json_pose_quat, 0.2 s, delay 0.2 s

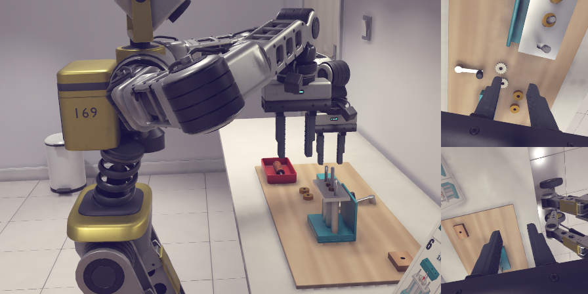R 316 -263 292, 0 0 -100, -100 1 0, 36. L 472 95 151, -1 0 -100, -100 0 1, 36. Base. Camera 140 -1178 581, 5 96 -29, 100 -6 -3
{"right": {"position": [0.316, -0.263, 0.292], "rotation": [0.002, 0.704, -0.711, -0.001], "gripper": 0.036}, "left": {"position": [0.472, 0.095, 0.151], "rotation": [0.004, 0.706, -0.708, -0.002], "gripper": 0.036}, "base": [0.000, 0.000, 0.000]}

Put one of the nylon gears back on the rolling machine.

{"left": {"position": [0.487, 0.151, 0.072], "rotation": [-0.001, 0.706, -0.708, 0.000], "gripper": 0.040}}
